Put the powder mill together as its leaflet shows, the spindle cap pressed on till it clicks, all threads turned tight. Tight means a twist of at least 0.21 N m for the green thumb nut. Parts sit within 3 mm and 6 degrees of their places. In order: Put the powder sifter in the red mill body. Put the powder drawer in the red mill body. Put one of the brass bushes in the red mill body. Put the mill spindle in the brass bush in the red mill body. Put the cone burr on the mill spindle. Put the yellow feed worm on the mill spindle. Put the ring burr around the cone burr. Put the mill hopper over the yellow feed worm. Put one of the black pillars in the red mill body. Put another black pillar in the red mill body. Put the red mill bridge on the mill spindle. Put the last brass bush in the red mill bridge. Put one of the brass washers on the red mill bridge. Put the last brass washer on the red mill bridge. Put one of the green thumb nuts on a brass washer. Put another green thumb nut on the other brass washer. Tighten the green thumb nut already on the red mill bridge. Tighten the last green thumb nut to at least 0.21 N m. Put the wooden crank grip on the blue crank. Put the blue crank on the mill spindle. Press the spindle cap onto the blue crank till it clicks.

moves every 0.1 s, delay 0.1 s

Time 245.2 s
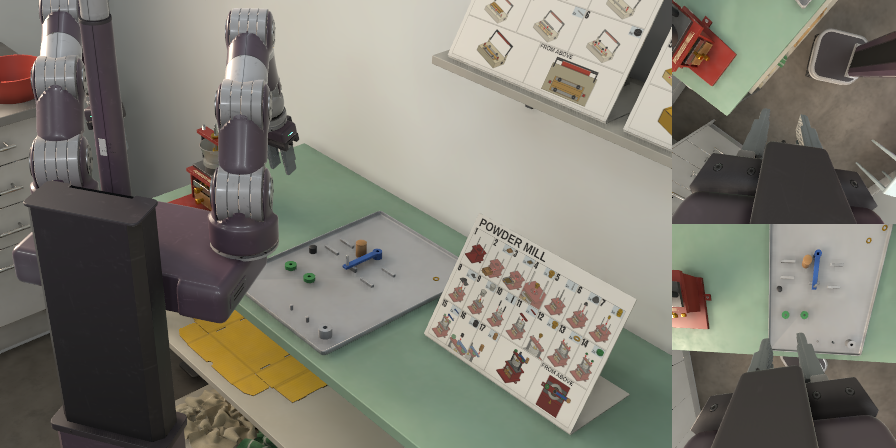C531 R470786777515597519579500438036e458681719 L372786797519598494469500405040e362682753

B496490508
hold
hold
hold
hold
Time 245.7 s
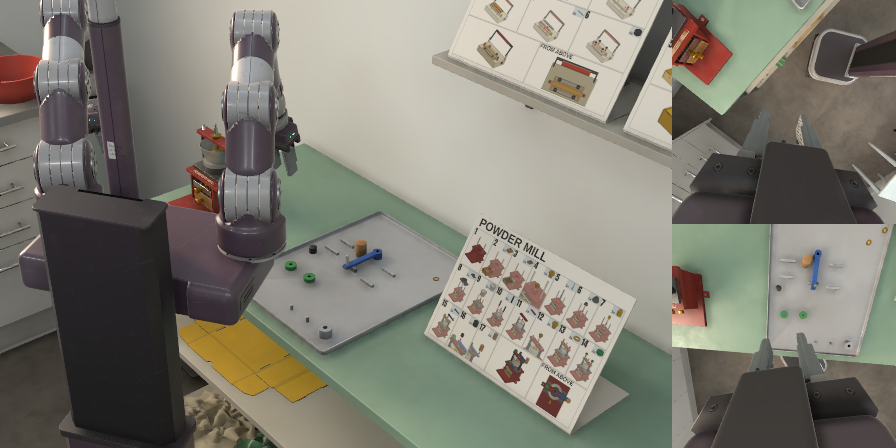C531 R470787777515597519580500440036e461681717 L372787795520598494471500404040e364682748

hold
hold
hold
hold
hold
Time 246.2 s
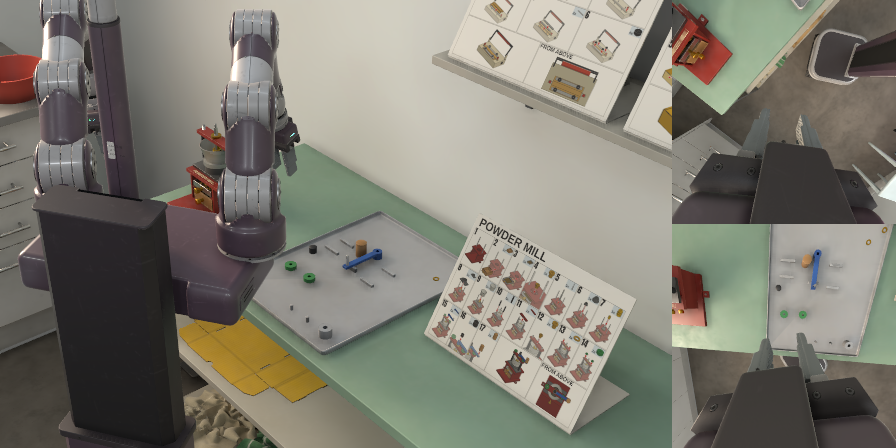C531 R471786776515597519580500440036e460680716 L372787794520598494471500404040e364682748

R507503499501501500464
R516508498502502499500
R529516497503503498500
R539522497504505497500
R547526498504506496500
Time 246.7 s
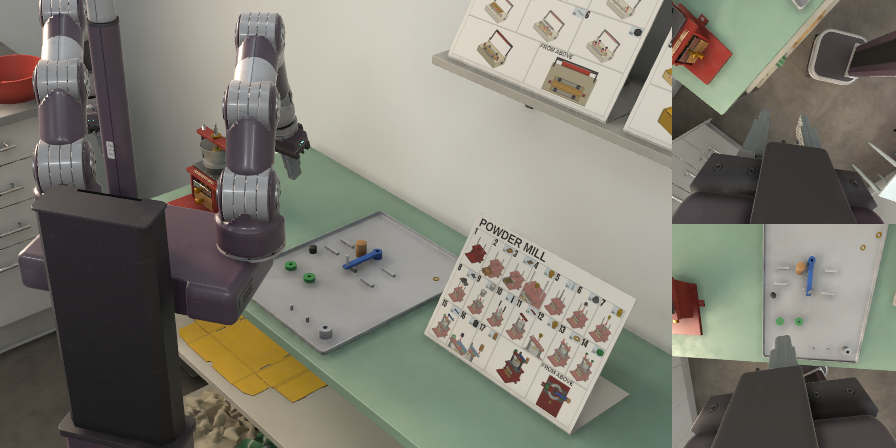C531 R481793776518596522577500436000e466684719 L372787794520598494471500404040e364682748

R550528498505506496500
R551528498505506496500
R550528497505507495500
R551527498505507495500
R551527498505506495500
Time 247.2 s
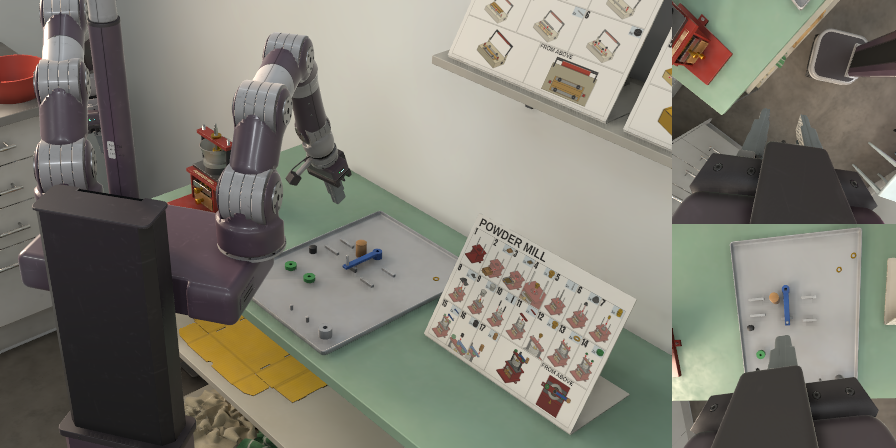C531 R507809775527592526569500428000e479698722 L372787794520598494471500404040e364682748

R551527498505506495500
R551528497505507494500
R551528498505507494500
R550528498504507494500
R551527497504506494500
